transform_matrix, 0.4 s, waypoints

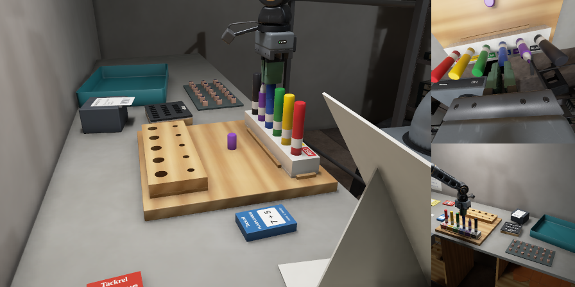R 359 -211 186, 1 0 -100, 7 -100 0, 8. Base. Camera 610 550 386, -14 -90 -42, -99 16 -2
matrix: 0.998 0.070 0.006 0.359 0.070 -0.998 -0.004 -0.211 0.006 0.004 -1.000 0.186; gripper: 0.008
base: 0.000 0.000 0.000

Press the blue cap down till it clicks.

matrix: 0.998 0.070 0.002 0.359 0.070 -0.998 -0.001 -0.211 0.002 0.001 -1.000 0.175; gripper: 0.009
